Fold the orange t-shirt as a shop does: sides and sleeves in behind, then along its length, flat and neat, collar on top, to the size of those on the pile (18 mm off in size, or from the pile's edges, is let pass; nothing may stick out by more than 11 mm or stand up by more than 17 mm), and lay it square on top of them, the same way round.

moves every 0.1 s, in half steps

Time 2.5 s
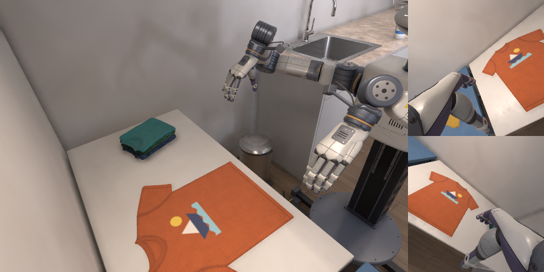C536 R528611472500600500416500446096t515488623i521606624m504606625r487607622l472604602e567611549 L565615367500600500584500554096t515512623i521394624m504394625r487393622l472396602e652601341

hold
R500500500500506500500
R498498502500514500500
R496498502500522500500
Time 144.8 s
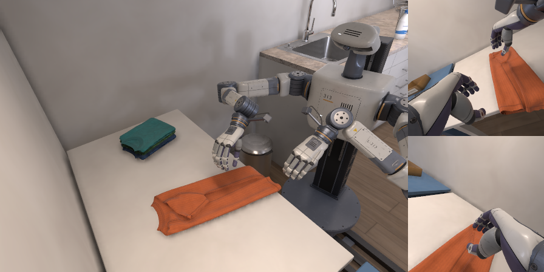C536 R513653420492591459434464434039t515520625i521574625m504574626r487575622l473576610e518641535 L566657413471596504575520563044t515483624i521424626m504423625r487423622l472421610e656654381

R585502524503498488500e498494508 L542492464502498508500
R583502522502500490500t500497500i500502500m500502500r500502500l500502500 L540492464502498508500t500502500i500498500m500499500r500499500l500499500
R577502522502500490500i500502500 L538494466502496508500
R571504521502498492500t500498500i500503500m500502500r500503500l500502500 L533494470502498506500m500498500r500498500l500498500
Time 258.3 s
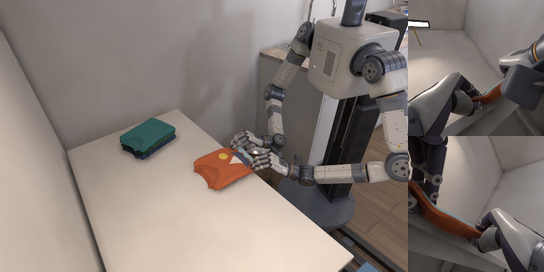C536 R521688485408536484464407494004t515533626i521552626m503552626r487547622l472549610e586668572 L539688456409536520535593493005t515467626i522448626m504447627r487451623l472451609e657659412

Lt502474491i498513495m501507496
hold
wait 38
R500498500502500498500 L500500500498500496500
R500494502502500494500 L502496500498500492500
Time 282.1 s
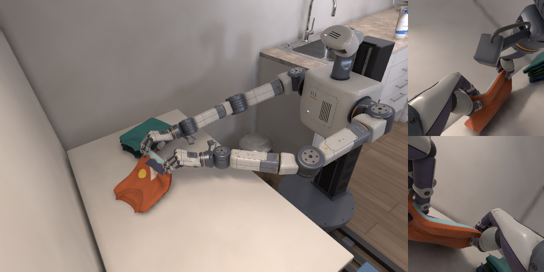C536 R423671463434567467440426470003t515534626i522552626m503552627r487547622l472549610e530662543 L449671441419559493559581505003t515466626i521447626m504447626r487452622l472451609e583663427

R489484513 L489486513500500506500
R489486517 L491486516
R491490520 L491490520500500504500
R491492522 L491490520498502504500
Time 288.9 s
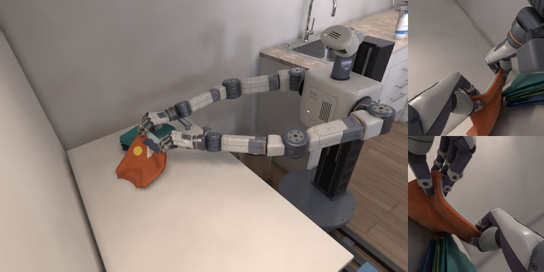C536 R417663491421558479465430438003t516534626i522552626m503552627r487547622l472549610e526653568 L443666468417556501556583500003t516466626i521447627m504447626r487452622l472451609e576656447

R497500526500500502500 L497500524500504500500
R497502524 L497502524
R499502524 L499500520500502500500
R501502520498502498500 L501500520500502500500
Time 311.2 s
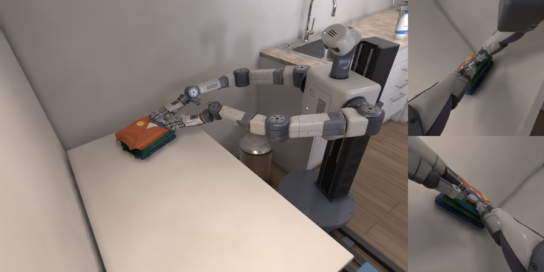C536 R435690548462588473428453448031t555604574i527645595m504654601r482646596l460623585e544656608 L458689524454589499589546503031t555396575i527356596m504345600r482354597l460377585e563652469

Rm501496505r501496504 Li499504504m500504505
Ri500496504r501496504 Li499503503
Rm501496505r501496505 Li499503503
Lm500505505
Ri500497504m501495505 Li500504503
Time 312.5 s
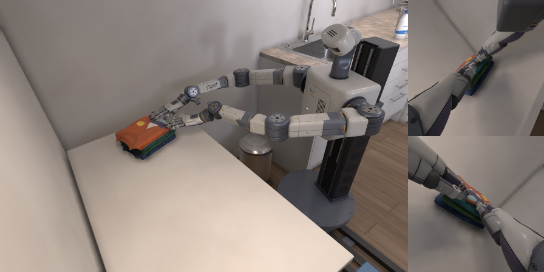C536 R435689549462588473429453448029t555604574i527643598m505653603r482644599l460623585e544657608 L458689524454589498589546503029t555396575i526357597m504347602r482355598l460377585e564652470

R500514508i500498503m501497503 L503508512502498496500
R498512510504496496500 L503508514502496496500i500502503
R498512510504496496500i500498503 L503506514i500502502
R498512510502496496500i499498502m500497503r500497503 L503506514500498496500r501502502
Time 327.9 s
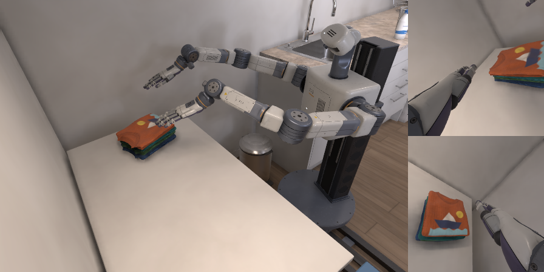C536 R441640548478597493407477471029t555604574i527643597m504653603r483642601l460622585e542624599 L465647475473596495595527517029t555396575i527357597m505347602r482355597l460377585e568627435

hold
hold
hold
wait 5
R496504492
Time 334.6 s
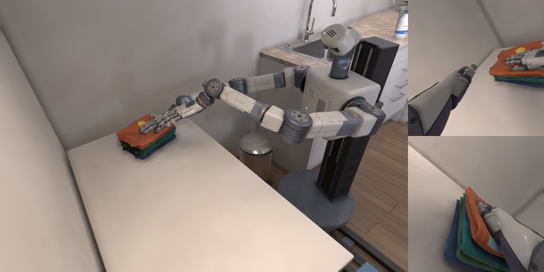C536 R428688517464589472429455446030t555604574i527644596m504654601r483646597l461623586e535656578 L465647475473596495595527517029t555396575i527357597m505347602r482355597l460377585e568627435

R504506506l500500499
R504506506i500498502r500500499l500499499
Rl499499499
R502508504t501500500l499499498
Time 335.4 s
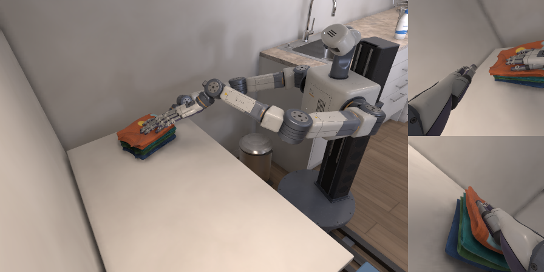C536 R429688518464589472429455446030t556604574i527643597m504654602r483644599l460625580e536657580 L465647475473596495595527517029t555396575i527357597m505347602r482355597l460377585e568627435

Rm500501499r499501497l500499504
Rr499502496
Rm500501498r499503494l501497505
Rr499504493
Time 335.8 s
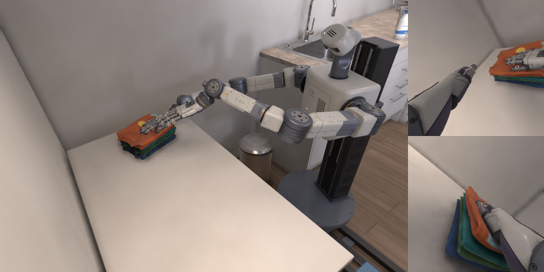C536 R429688518464589472429455446030t556604574i527643597m504654602r483645598l460623584e536657580 L465647475473596495595527517029t555396575i527357597m505347602r482355597l460377585e568627435

Rr498504491
R500506502r498505490
Rm500501497r499502496
R500502500500500500500m500501497r501499503l500499501
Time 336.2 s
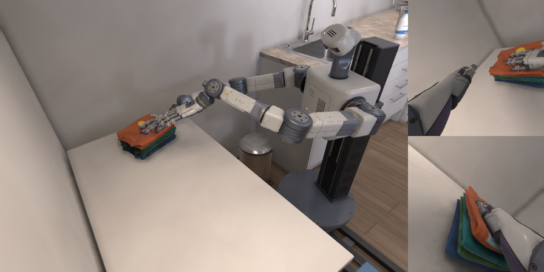C536 R429688518464589472429455446029t556604574i527643597m504653602r481650589l460623585e536657580 L465647475473596495595527517029t555396575i527357597m505347602r482355597l460377585e568627435

R500500500m500501496r501497506
R500496502r501496506
R500492502502500498500m500502495r501497504
R500488502m500500501
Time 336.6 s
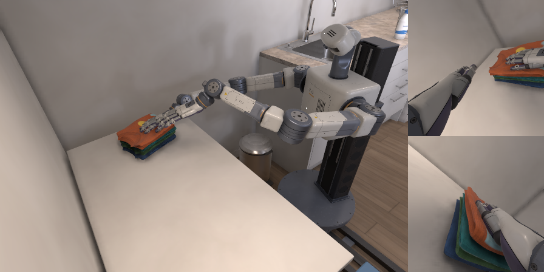C536 R429687518465590473429456445030t556604574i527643598m504655598r482646596l460622585e536656580 L465647475473596495595527517029t555396575i527357597m505347602r482355597l460377585e568627435

R500482500m500500502
R500476500i500500501m500497504
R500472500i500501499m500498502
R500470500m500499501l500501500
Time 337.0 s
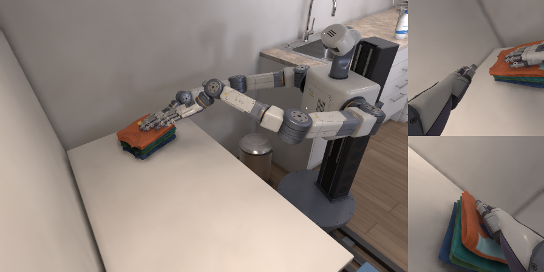C536 R429682518465590473429456445029t556604574i527643598m504653602r483645597l460622585e535654581 L465647475473596495595527517029t555396575i527357597m505347602r482355597l460377585e568627435

R500470500500502500500
R498470500500504498500i500499500
R500468502502506496500i500503496
R502466504502506496500
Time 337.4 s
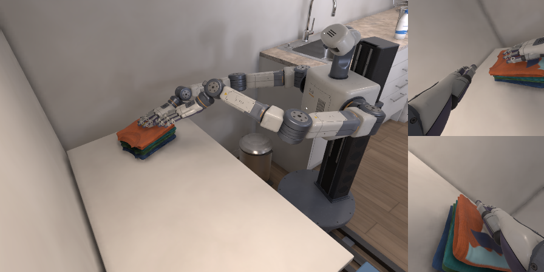C536 R429676518466590475427457447027t556604574i526640601m504653602r483645597l460623585e535650581 L465647475473596495595527517029t555396575i527357597m505347602r482355597l460377585e568627435

R502458506502508496500
R504456510502508496500
R507450514502510496500i500499500
R509450520504510494500i500503496e505462516
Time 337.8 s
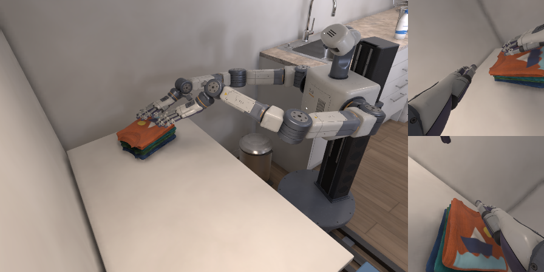C536 R430667521467592478422460452027t556604574i526639602m504653602r483645597l460623585e535644583 L465647475473596495595527517029t555396575i527357597m505347602r482355597l460377585e568627435

R509448526504510494500e505458518
R511448530504510494500
R514448533504512494500i501503496
R518454535504512492500i500499500
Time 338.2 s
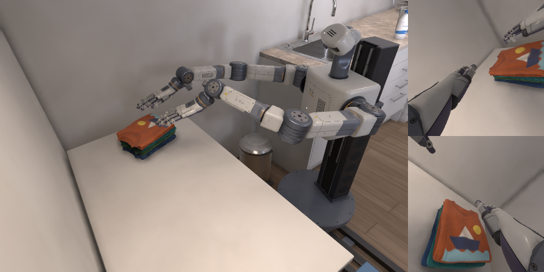C536 R433656527470594483417465457028t556604574i526641601m504653602r483645597l460623585e536636587 L465647475473596495595527517029t555396575i527357597m505347602r482355597l460377585e568627435

R518456539504512492500i501503496
R518458541504512494500
R518460543504512494500
R518466543504510494500
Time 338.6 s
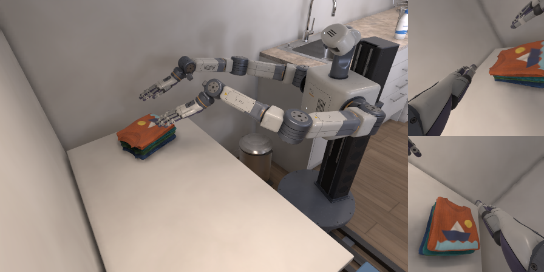C536 R436648536473595488412470464028t556604574i527641600m504653602r483645597l460623585e538631592 L465647475473596495595527517029t555396575i527357597m505347602r482355597l460377585e568627435

R518468541502510494500i500499500
R518472537502510494500i500503497
R516474537504508496500
R516478533504508496500
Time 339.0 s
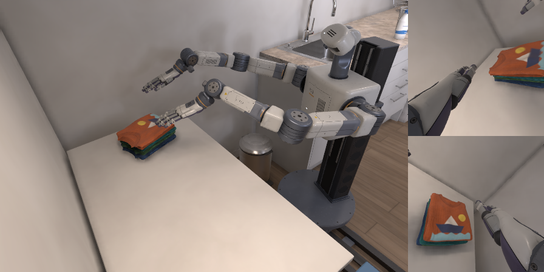C536 R440642544475597492409474469029t556604574i527642599m504653602r483645597l460623585e540628597 L465647475473596495595527517029t555396575i527357597m505347602r482355597l460377585e568627435

R513482529502508496500i500500499
R511486524502506496500i500500499
R507490516i500500499
Ri500503496
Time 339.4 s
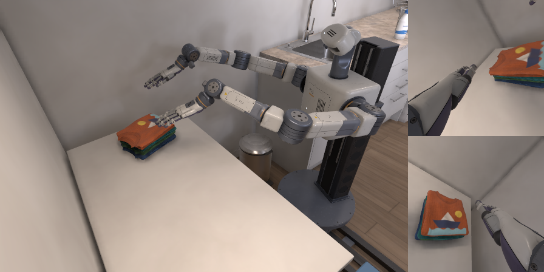C536 R442640549477597493407476472027t556604574i526640602m504653602r483645597l460623585e542626600 L465647475473596495595527517029t555396575i527357597m505347602r482355597l460377585e568627435

hold
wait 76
Rt503498501i500502498
Rt518481511i499494506m500494506r500498503
Rt521452530i497480516m500480516r501489511l502497504
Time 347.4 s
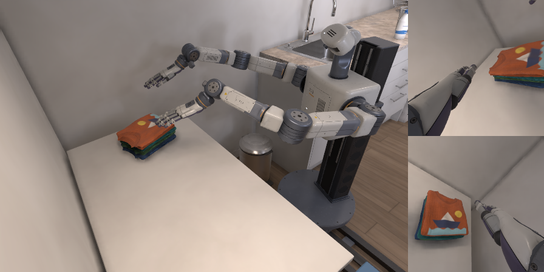C536 R442640549477597493407476472031t561600577i526640601m504652603r483645597l460623585e542626600 L465647475473596495595527517029t555396575i527357597m505347602r482355597l460377585e568627435

Rt500424543i496474519m499469518r503477518l506491510
Rt457410540i496475516m500464516r504475517l508489511
Rt441429522i498482509m500475509r503475513l509488511
Rt459461506m500485504r502483507
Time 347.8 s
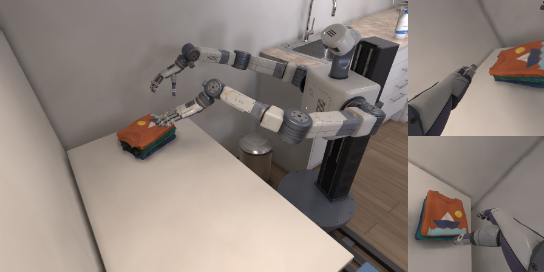C536 R442640549477597493407476472090t538507626i521610622m504613624r486617618l468612597e542626600 L465647475473596495595527517029t555396575i527357597m505347602r482355597l460377585e568627435

Rt483481497m500493501l503495504
Rt491492497l502496503
Rl501498501
Rt495498499
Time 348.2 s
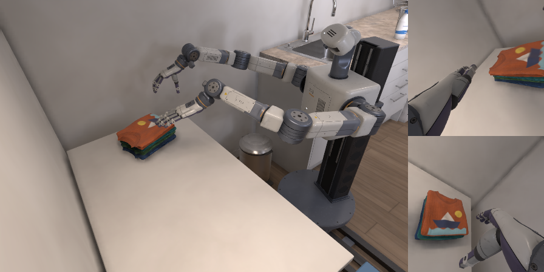C536 R442640549477597493407476472096t517489623i521606624m504606625r487608621l472604602e542626600 L465647475473596495595527517029t555396575i527357597m505347602r482355597l460377585e568627435

hold
hold
hold
hold
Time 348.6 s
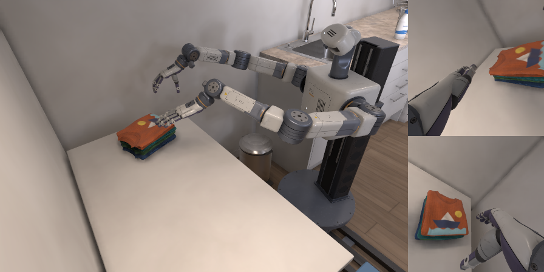C536 R442640549477597493407476472096t515487623i521606624m504606625r487608621l473601604e542626600 L465647475473596495595527517029t555396575i527357597m505347602r482355597l460377585e568627435

hold
hold
hold
hold
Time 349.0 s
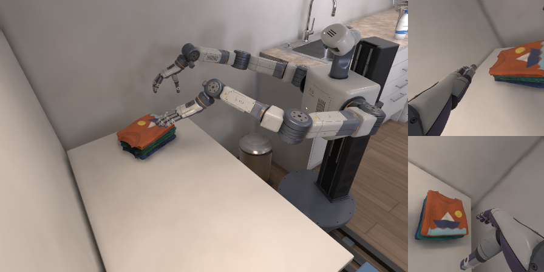C536 R442640549477597493407476472096t515487623i521606624m504606625r487608621l473601604e542626600 L465647475473596495595527517029t555396575i527357597m505347602r482355597l460377585e568627435

done
